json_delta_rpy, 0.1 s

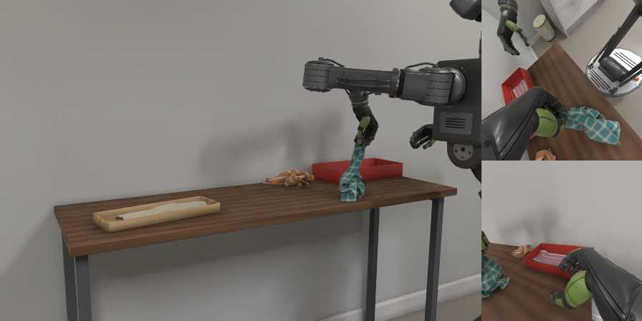R 409 -169 158, 5 75 -66, 98 8 17, 44, tips 15 17 124, 21 76 125, 4 77 126, -13 78 122, -27 79 110. L 378 162 183, 2 38 -92, 1 92 38, 0, tips 15 -45 122, 21 -57 125, 4 -56 124, -12 -51 121, -28 -53 110. Base. Camera -851 1285 376, 88 -45 -16, -46 -89 0

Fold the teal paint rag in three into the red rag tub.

{"left": {"position": {"x": 1.8, "y": -2.0, "z": 10.2}, "rotation": {"roll": -1.4, "pitch": -0.3, "yaw": 0.9}}}
